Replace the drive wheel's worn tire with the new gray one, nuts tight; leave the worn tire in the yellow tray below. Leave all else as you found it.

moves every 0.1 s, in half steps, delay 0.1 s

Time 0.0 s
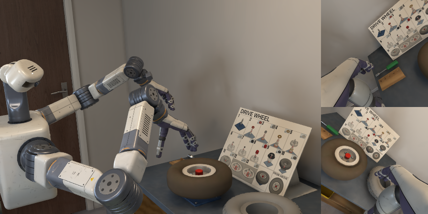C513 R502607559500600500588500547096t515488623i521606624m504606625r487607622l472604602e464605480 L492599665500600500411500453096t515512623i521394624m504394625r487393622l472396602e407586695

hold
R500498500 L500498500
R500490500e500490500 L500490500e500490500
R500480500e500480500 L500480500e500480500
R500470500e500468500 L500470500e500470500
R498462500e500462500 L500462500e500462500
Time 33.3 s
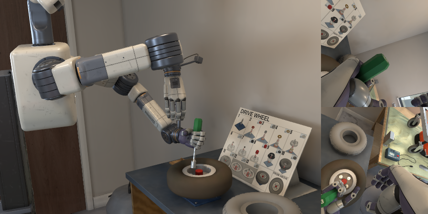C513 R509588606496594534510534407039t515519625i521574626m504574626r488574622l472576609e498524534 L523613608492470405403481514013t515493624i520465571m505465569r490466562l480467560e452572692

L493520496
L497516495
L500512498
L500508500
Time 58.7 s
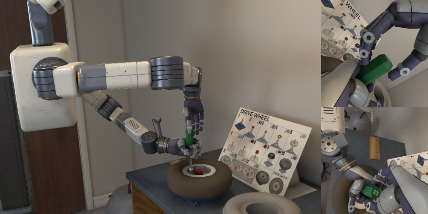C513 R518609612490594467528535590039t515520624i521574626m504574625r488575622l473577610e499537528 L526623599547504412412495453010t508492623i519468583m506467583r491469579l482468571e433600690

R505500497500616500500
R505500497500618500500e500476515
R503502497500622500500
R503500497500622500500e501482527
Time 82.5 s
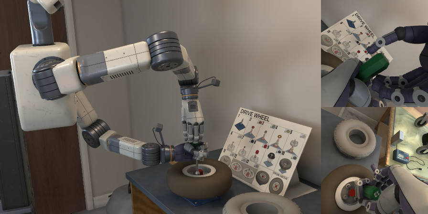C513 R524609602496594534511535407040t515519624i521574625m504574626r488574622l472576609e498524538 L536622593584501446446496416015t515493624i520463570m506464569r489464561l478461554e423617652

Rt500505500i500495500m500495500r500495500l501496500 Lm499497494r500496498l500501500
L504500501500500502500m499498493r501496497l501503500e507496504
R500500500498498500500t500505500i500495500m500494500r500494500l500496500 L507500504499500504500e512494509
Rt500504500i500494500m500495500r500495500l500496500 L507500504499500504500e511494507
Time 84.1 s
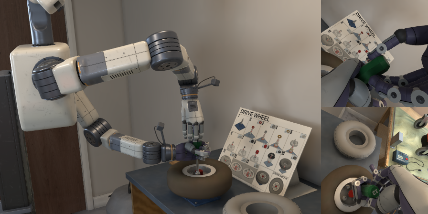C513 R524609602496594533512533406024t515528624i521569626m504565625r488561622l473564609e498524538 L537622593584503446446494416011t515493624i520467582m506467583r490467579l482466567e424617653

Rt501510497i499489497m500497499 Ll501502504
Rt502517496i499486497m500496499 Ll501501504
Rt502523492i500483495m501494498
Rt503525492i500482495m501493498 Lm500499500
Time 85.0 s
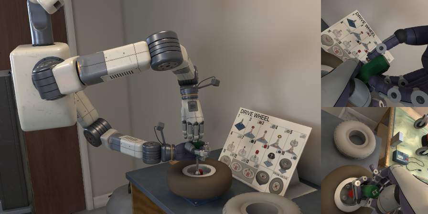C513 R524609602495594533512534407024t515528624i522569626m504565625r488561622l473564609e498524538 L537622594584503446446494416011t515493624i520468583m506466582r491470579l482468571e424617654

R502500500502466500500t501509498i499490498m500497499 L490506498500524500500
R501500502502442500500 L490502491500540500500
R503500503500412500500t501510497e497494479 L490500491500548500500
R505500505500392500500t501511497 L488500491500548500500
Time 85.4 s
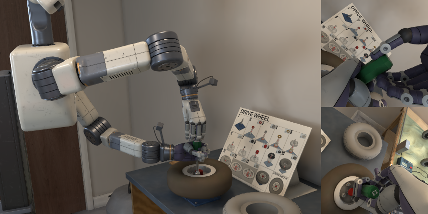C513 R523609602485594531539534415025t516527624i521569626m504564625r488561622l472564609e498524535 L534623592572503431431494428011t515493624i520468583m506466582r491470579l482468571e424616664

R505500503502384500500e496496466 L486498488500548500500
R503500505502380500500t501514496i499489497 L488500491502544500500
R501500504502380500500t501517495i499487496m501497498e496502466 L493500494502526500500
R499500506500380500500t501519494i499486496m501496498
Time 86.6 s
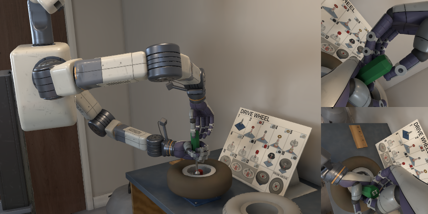C513 R524609602491594467525534591024t516527624i521569625m504564624r488561622l472564609e497532522 L531623589547503412412494453011t515493624i520468583m506466582r491470579l482468571e426612673

R494500499500380500500t500517495i499487497m501496499e507534520
R495500497498378500500t500514496i499488497
R495500495498380500500t500511497i499489497m500497499e508518535 Lt503500500
R495502495498380500500
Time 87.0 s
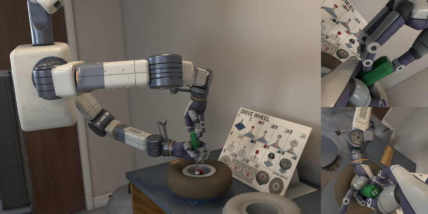C513 R523609602518594472450534580025t516527624i521569625m504565624r488561622l472564609e499538526 L531623589547503412412494453011t515493624i520468583m506466582r491470579l482468571e426612673

R498500493498380500500t500513496i500488497e505506536 Lt497499499
R500500494498378500500t500515496m501497499 Lt493499499
R501500494498380500500t500519495i500486497m501496499 Lt493499499m499501500
R501500494500378500500t501522493i499485496m501495498e504498532
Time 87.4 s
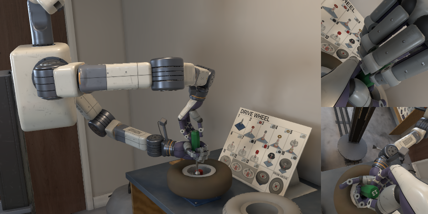C513 R523609602533594494407534516025t515527624i521568625m504564624r488561622l472564609e500540533 L531623589547503412412494453010t512492624i520468583m506466582r491470579l482468571e426612673

R503500495500380500500t501520494 Lt498500500
R503500495500380498500t501517495i499487496e500484515
R503500495500380498500
R505500497500392500500t501515496i499488497m500496499
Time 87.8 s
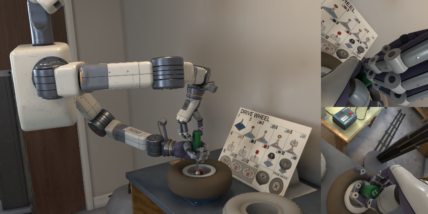C513 R523609602526594521426534442024t515527624i521568625m504565624r488561622l472564609e500538536 L531623589547503412412494453010t509492623i520468583m505467582r491470579l482468571e426612673

R504500499500432500500
R502500500500472500500
hold
Rt502514496i499488497
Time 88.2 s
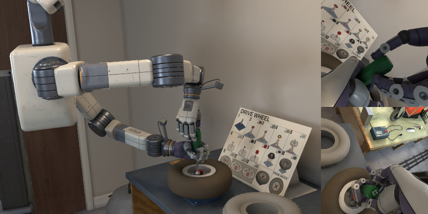C513 R523609601515594530455534417024t515527624i521568625m504564624r488561622l472564609e500538536 L531623589547503412412494453010t509492623i520468583m505467582r491470579l482468571e426612673

Rt501513497i499489498m500497499
R500500502500502498500t501506499i500495499m500498500
R500500502500504498500t499500500i501500500m500501500
R500500502500520500500t500498500i500502500m500503500r500503500l500503500
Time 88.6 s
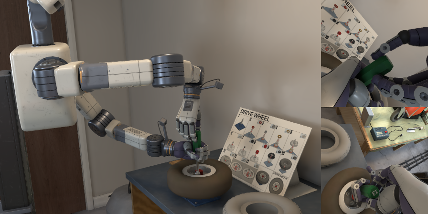C513 R523609602516594530455534417025t515526624i521569626m504564625r488561622l472564609e500538536 L531623589547503412412494453010t509492623i520468583m505467582r491470579l482468571e426612673

R498500501500542500500t500496500i500504500m500505500r500505500l500505500e500502500
R498500501500570500500t500494499i499506499m500507500r500511500l500511500
R497502503500596500500t500495500r500511500l500510500e499506496
R497502503500614500500i500501500m500504501
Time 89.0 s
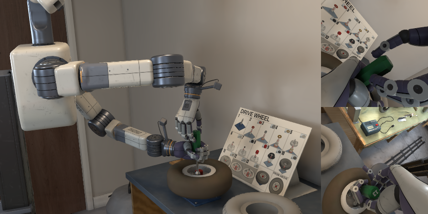C513 R523609602525594522429534438036t515521624i521574625m504571625r488570622l472572610e500539536 L531623589547503412412494453010t509492623i520468583m505467582r491470579l482468571e426612673

R497500505500620500500t500499500r500503500e497504481
R499500506500620500500
R500498506500622500500e497498472
R501500504500620500500
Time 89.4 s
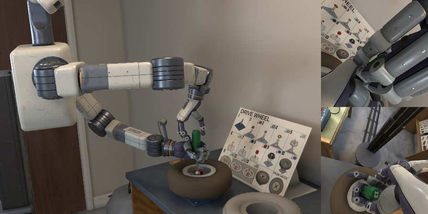C513 R523609602534594496406534510039t515519624i521574625m504573626r488575622l472576610e499540532 L531623589547503412412494453010t509492623i520468583m505467582r491470579l482468571e426612673

R503500505500618498500
R503500505500620500500e494486466
R505498503500622500500
R505500503500620500500
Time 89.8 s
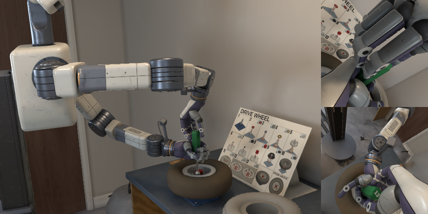C513 R523609602520594472445534576039t515519624i521574625m504573626r488575622l472576610e499538526 L531623589547504412412494453010t509492623i520468583m505467582r491470579l482468571e426612673

R506500501500620500500e494472476
R504500501500618500500
R504498499500618500500
R504500499500616500500e495462497
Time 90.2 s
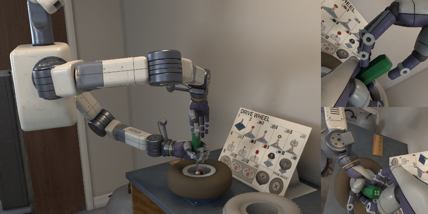C513 R523609602493594466519535592039t515519624i521574625m504573626r488575622l472576610e497532522 L531623589547503412412494453010t509492623i520468583m505467582r491470579l482468571e426612673

R505500497500614500500
R505500497500614498500
R503500497500618500500e499470520
R503500497500620500500
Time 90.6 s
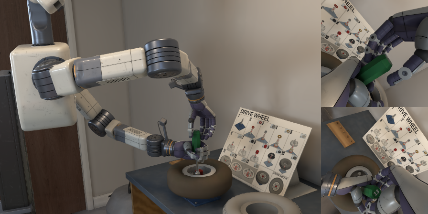C513 R524609602471594481579534551039t515519624i521574625m504573626r488575622l472576610e497525524 L531623589547503412412494453010t509492623i520468583m505467582r491470579l482468571e426612673

R501500494500620500500
R501500494500622500500e504490534
R500500494498622500500
R497500495498620500500e504494540
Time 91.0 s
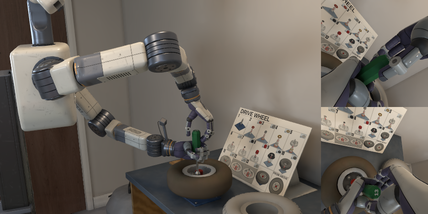C513 R524609602467594509590535475039t515519624i521574625m504573626r488575622l472576610e497523530 L531623589547503412412494453010t509492623i520468583m505467582r491470579l482468571e426612673

R497500497500620500500
R497500497500620500500e504504534
R495500497500622500500
R495500497498598500500
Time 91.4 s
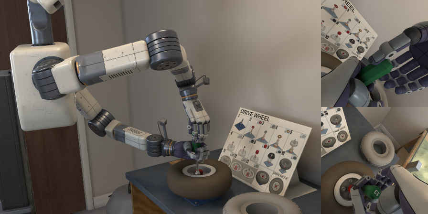C513 R524609602485594531542534416039t515519624i521574625m504573626r488575622l472576610e498523536 L531623589547503412412494453010t509492623i520468583m505467582r491470579l482468571e426612673

R499500498500556500500
R500500500
hold
hold
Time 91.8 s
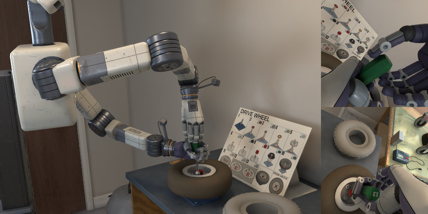C513 R524609602496594534510534407039t515519624i521574625m504573626r488575622l472576610e498525537 L531623589547503412412494453010t509492623i520468583m505467582r491470579l482468571e426612673

R500500500500496500500t500503501i500496500m500496500r500496500l500498500e499494504
R500500500500488500500t500505501i500495500m500494500r500494500l500491500e499492504
R501500502500470500500t500505500i500495500m500494500l500496500
R504500501500450500500t500506500i500495500m500495500r500494500l500496500
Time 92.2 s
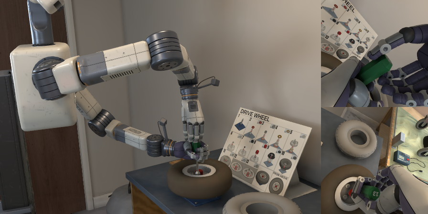C513 R523609602493594534519534408030t515523625i521570626m504568626r488569622l472570610e498523538 L531623589547503412412494453010t509492623i520468583m505467582r491470579l482468571e426612673

R506500501500422500500t501508498i500496499m500498499r500494500l500495500
R506500501500398500500t502525492i499487496m500494497e496494474
R503500503500382500500t504538484i499479493m501491496
R503500505500380500500i499478492m501490496e496496468
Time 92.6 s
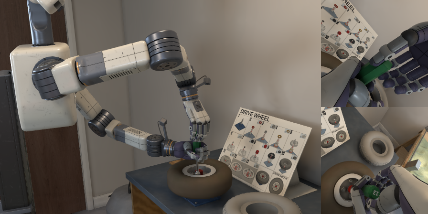C513 R524609602474594522571534438024t515528624i521569625m504566625r488564622l472566610e498523533 L531623589547503412412494453010t509492623i520468583m505467582r491470579l482468571e426612673

R500500506500378500500i499477492m501488496r500498500l500498500
R500500508502380500500t503532487i499478493
R496500507501380502500t502528489i499481494m500489496e496510466
R497500505501380502500t501524491i500483495m500490496e497512470
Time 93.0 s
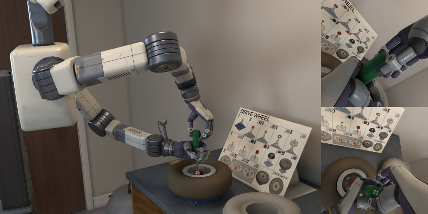C513 R524609602466594495593534511024t516529624i521569625m504567625r488562622l472564610e497524526 L531623589547504412412494453010t509492623i520468583m505467582r491470579l482468571e426612673

R495500505501382502500t501521493i500485496m501492497
R495500505501386502500t501517495i500487497m501493498
R493500502500386502500t501516495i499488497e501526488
R493500502500384502500t500515496m500494498
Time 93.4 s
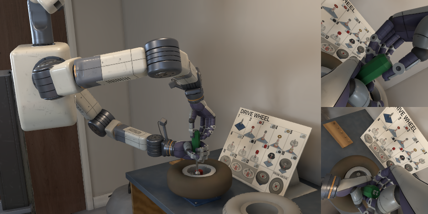C513 R524609602480594472556534576025t515528624i521569625m504566625r488562622l472564610e497528522 L531623589547503412412494453010t509492623i520468583m505467582r491470579l482468571e426612673

R494502500500384502500t500514496
R494502500500380502500t500511497i500490498m501495499e506534510
R494500499500380500500t500512497
R492500498500378500500t500514496i500489497
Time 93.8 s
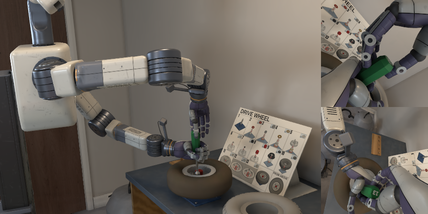C513 R523609602506594467483534593025t515527624i522569625m504566625r488562622l472564610e498535523 L531623589547503412412494453010t509492623i520468583m505467582r491470579l482468571e426612673

R495500495500378500500m500495498e507528529
R495500495498380500500
R497500495498378500500i499490498e505508536
R498500493498380500500
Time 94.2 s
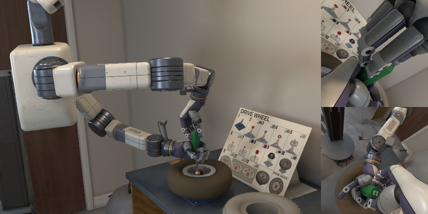C513 R523609602529594483420534549025t515527624i522568625m504566625r488562622l472564610e499540529 L531623589547503412412494453010t509492623i520468583m505467582r491470579l482468571e426612673

R500500494500380500500t501516496e504500534
R501500494500380500500i499489497
R503500495500380500500e502492525
R503500495500382500500
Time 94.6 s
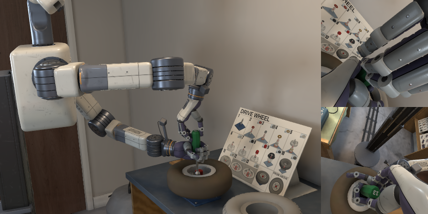C513 R523609602532594510410534474025t514527624i521569625m504566625r488562622l472564610e500540535 L531623589547503412412494453010t509492623i520468583m505467582r491470579l482468571e426612673

R505500495500380498500
R505500497500382498500e500488506
R502500499500416500500t502517495i499488497
Rt502519494i499487496m501494498
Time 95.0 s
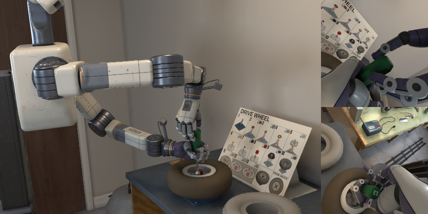C513 R523609601517594530452534419025t515527624i521569625m503566625r488562622l472564610e500538536 L531623589547503412412494453010t509492623i520468583m505467582r491470579l482468571e426612673

R502500500500492500500t502520494i499486496
hold
Rt501515496i500489497m501495498
Rt501512497i500491498m500496499
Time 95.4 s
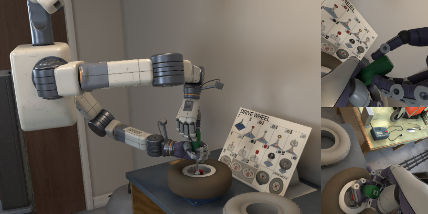C513 R523609602515594530455534417025t515527624i521569625m504566625r488562622l472564610e500538536 L531623589547503412412494453010t509492623i520468583m505467582r491470579l482468571e426612673

R500500502500502498500t500506499i500496499m500498499
R500500502500504498500t500499500i499500500m500501500
R498500501500520500500t500498500i499502500m500503500r500503500l500503500
R498500501500544500500t500496500i500504500m500505500r500505500l500505500
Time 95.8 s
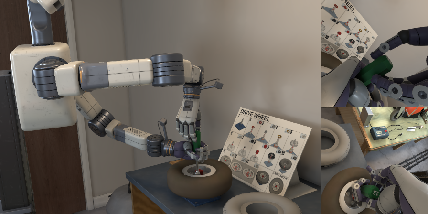C513 R523609602517594529451534420028t514525624i521570625m504567625r488562622l472564610e500538536 L531623589547503412412494453010t509492623i520468583m505467582r491470579l482468571e426612673

R498500501500574500500t501494500i500506500m500507500r500511500l500513500e500504500
R497500503500600500500m500505500r500510500
R497500503500614500500i500501500
R497500505500620500500t500499500l500501499e497508479
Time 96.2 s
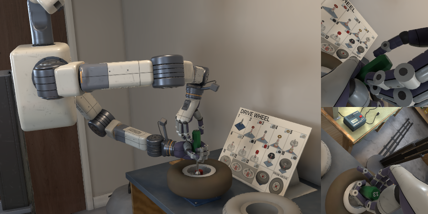C513 R523609602531594513413534464040t515520624i521576626m504574625r488574622l472577610e500540535 L531623589547503412412494453010t509492623i520468583m505467582r491470579l482468571e426612673

R499500506500620500500i500498500
R500500506500620500500e497496472
R501500504500620500500
R503500505500620500500
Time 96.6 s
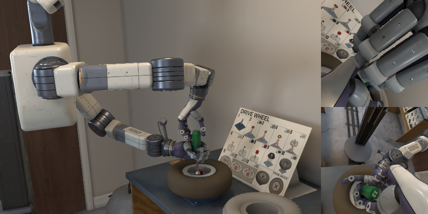C513 R523609602531594485415534540039t515519624i521574625m504574625r488574622l472576609e499540531 L531623589547503412412494453010t509492623i520468583m505467582r491470579l482468571e426612673

R503500505500620500500e494488466
R505500503500620500500
R505498503500620500500e494472474
R506500501500620500500
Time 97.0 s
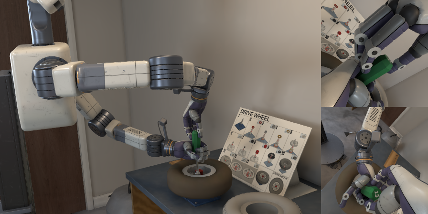C513 R524609602509594467473535590039t515519624i521574625m504574625r488574622l472576609e498536524 L531623589547503412412494453010t509492623i520468583m505467582r491470579l482468571e426612673

R504500501500618500500e494464484
R504500499500618500500
R504498499500616498500
R505500497500614498500e496462507
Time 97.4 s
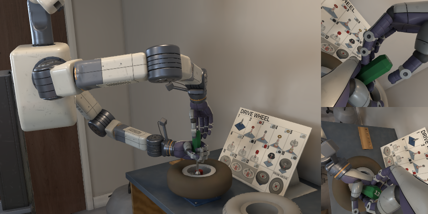C513 R524609602483594470547535581039t515519624i521574625m504574625r488574622l472576609e497530522 L531623589547503412412494453010t509492623i520468583m505467582r491470579l482468571e426612673

R505500497500614500500
R503500497500618500500
R501500494500620500500e500478523
R501500494500620500500
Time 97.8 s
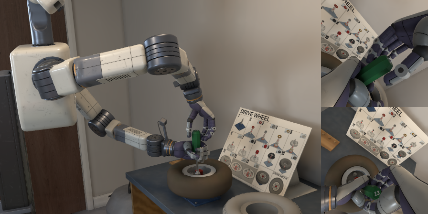C513 R523609602466594492591535522039t515519624i521574625m504574625r488574622l472576609e497524525 L531623589547503412412494453010t509492623i520468583m505467582r491470579l482468571e426612673

R501500494500622500500e503486536
R499500496500620500500
R499500496500622500500e504496540
R497500495500620500500
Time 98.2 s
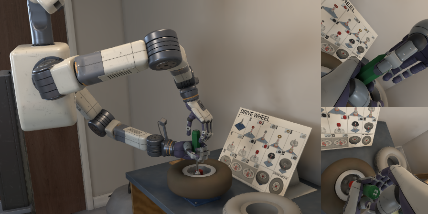C513 R524609602472594520577535446039t515519624i521574625m504574625r488574622l472576609e497522532 L531623589547503412412494453010t509492623i520468583m505467582r491470579l482468571e426612673

R495500497498620500500
R495500497498620500500e504506534
R496500499500594500500
R498500500500552500500
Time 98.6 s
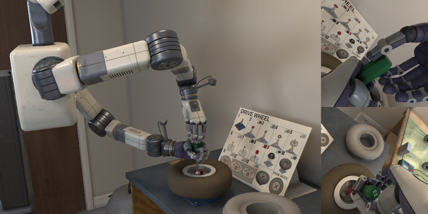C513 R524609602494594533517534408039t515519624i521574625m504574625r488574622l472576609e498523538 L531623589547503412412494453010t509492623i520468583m505467582r491470579l482468571e426612673

hold
hold
hold
R500500500500496500500t500504500i500496500m500497500r500496500l500495500
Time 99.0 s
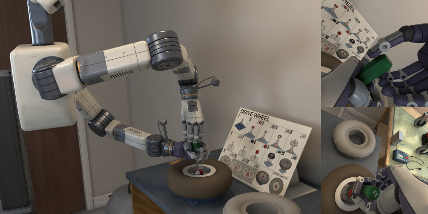C513 R523609602496594534510534407039t515519624i521574625m504574625r488574622l472576609e498524538 L531623589547503412412494453010t509492623i520468583m505467582r491470579l482468571e426612673

R502500500500488500500t500505500i500495500m500495500r500494500l500494500
R502500500500470500500t500505500i500494500r500494500l501494500
R504500501500450500500t500504500i500494500m500495500r500495500l501495500
R504500501500422500500t500499500i500499500m500495500e497492481
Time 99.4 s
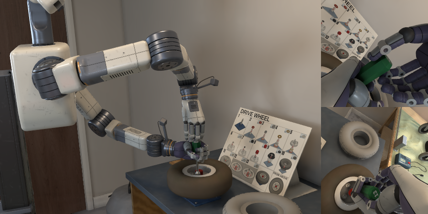C513 R524609602490594532528534410030t515523625i521569626m504568625r488567622l473569609e498524537 L531623589547503412412494453010t509492623i520468583m505467582r491470579l482468571e426612673

R505500503502396500500t501517496i500491498m500497499r500496500l500497500
R505500503500382500500t503534488i499483494m501494497e496492468
R503500505500380500500t504541481i499477491m501492496
R500500506500380500500t504535485e495498464
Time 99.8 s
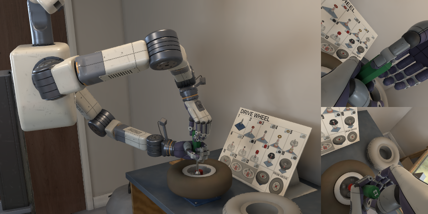C513 R524609602470594516583534455024t516529624i521570626m504567625r488564622l473566609e497522531 L531623589547503412412494453010t509492623i520468583m505467582r491470579l482468571e426612673

R498500508501382502500t503533486i499474491m500488496r500498500l500497500
R498500508501382502500t503530488i499475492
R497502505501380502500t502527490i500479494m501490497e498516468
R495502505502382500500t502523492i500481495m501491497
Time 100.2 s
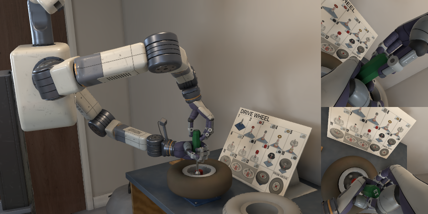C513 R524609602468594488589534531024t516529624i521570626m503567625r488562622l473563609e497525525 L531623589547504412412494453010t509492623i520468583m505467582r491470579l482468571e426612673

R493502502500384502500t501519494i500484496m501493498
R493502502500386502500t501517495i499485496
R493502502500386502500t501515496i499486497m500494498e502530492
R494502500500384502500t501514496i499487497m500495498
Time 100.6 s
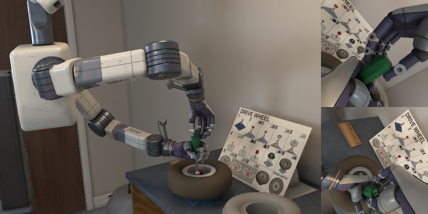C513 R523609602486594469540534585025t515527624i521569626m504566625r488562622l473563609e497530522 L531623589547503412412494453010t509492623i520468583m505467582r491470579l482468571e426612673

R494500500500380502500i500487497
R494500499500380502500t500513497m501497499e506534516
R495500497500380500500t500515496m501496499
R495500497500380500500i499486497e507520531
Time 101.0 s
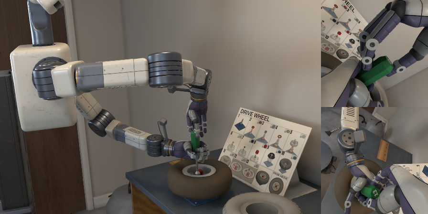C513 R523609602513594469464534587025t515527624i522568626m504566625r488562622l473563609e498537524 L531623589547503412412494453010t509492623i520468583m505467582r491470579l482468571e426612673

R495500495498380500500t501516496i499487497
R497500495498380500500t502517495e505508536
R500502494500378500500t502515496
R500502494500378500500t502514496i499488497e503502530
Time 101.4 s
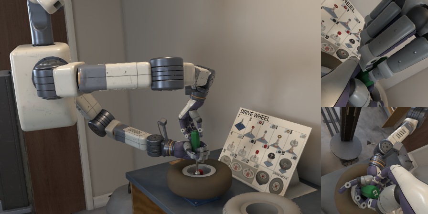C513 R523609602532594489411534531025t515527624i522568626m504566625r488562622l473563609e499540531 L531623589547503412412494453010t509492623i520468583m505467582r491470579l482468571e426612673

R501500494500380500500
R504500493499380498500m500497499e502490525
R503500495500380498500t501515496e503490521
R505500495500380500500t502516496i499487497m500496499
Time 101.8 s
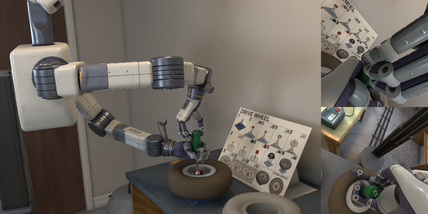C513 R523609601530594516417534455025t515527624i521568626m504566625r488562622l473563609e500539535 L531623589547503412412494453010t509492623i520468583m505467582r491470579l482468571e426612673

R505500497500384500500i499487496
R502500499500418500500e500490502
Rt501515496
hold
